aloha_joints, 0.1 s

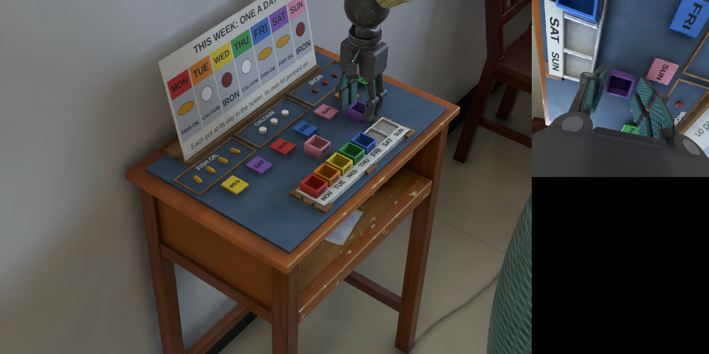R joints 150 19 16 113 -35 -46 -62, 673 -213 838, 0 0 -100, 100 6 0, 50. Torso joints 424. Camera -178 977 1929, 51 -55 -66, -74 -68 -1
[2.619, 0.331, 0.277, 1.981, -0.607, -0.803, -1.088, 0.45, 0.424]

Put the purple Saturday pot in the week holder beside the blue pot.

[2.618, 0.332, 0.277, 1.980, -0.607, -0.803, -1.089, 0.31, 0.424]
